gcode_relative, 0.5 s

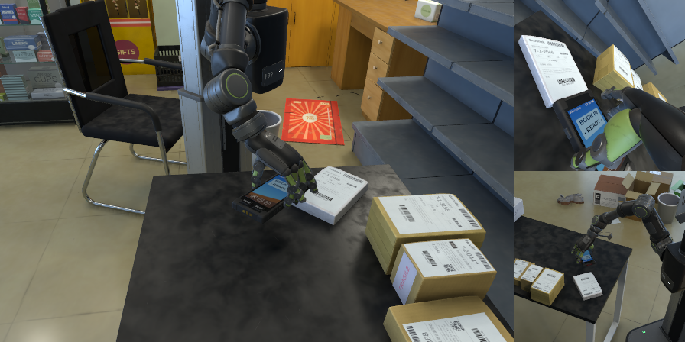R 412 -379 840, 3 -11 -99, 93 36 -1, 82, tips 21 -1 113, 33 112 103, 4 82 116, -22 71 113, -31 98 91. Camera 726 -867 1268, -51 66 -55, 79 61 1

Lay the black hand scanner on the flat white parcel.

G91 G1 X26.9 Y107.2 Z-12.9 A0.1 B-0.1 C12.0 S66.5
